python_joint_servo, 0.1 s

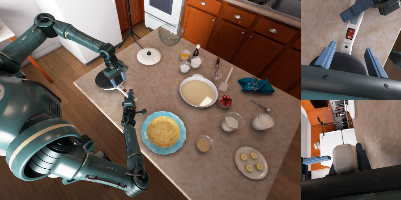R joints 26 48 -67 108 -75 -18 26, 482 -81 61, 75 65 -9, -1 -13 -99, 22. L joints 101 14 -108 89 104 -67 -21, 461 -16 133, 0 -16 -99, -100 3 0, 60. Torso joints 496. Base. Camera 169 -513 811, 40 35 -85, 66 -75 0
right.servo_j([0.461, 0.845, -1.171, 1.876, -1.303, -0.310, 0.449])
right.gripper.move(0.022)
left.servo_j([1.755, 0.249, -1.880, 1.553, 1.817, -1.169, -0.370])
left.gripper.move(0.060)
torso.move(0.496)
base.move(0.000, 0.000, 0.000)

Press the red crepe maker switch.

right.servo_j([0.453, 0.841, -1.163, 1.877, -1.330, -0.311, 0.479])
right.gripper.move(0.000)
left.servo_j([1.750, 0.254, -1.878, 1.556, 1.813, -1.157, -0.370])
left.gripper.move(0.020)
